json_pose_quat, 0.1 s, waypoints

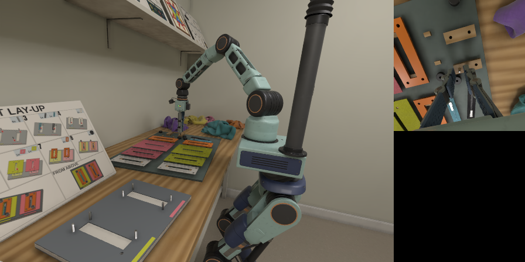R 506 -289 61, 1 0 -100, 8 -100 0, 22. Base. Camera 47 845 359, 29 -93 -24, -95 -31 6
{"arm": {"position": [0.506, -0.289, 0.061], "rotation": [0.000, -0.999, -0.040, -0.004], "gripper": 0.022}, "base": [0.000, 0.000, 0.000]}

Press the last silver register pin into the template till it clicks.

{"arm": {"position": [0.506, -0.289, 0.050], "rotation": [0.000, -0.999, -0.038, -0.004]}}
